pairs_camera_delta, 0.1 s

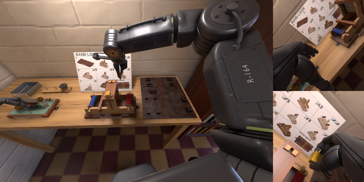R -95 -95 507, -1 75 66, -2 -66 75, 24, tips 12 22 106, 19 58 104, 4 58 102, -8 34 55, -18 33 50. L -454 93 332, 0 70 72, -18 70 -69, 81, tips 13 10 103, 18 -89 104, 3 -90 105, -11 -90 102, -24 -88 86. Base. Head -14 46. Camera 541, 0 -70 -72

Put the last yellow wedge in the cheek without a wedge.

R: position x=-47 y=+1 z=+0 rotation rx=+0.0 ry=-0.3 rz=+0.3 grip=-15 thumb thumb_x=+0 thumb_y=+10 thumb_z=-2 index index_x=+0 index_y=-4 index_z=-1 middle middle_x=-1 middle_y=-4 middle_z=-1 ring ring_x=+0 ring_y=+0 ring_z=+0 little little_x=+0 little_y=+0 little_z=+0 | L: position x=+0 y=+0 z=+0 | base forward=+0 left=+0 turn_left=+0.0
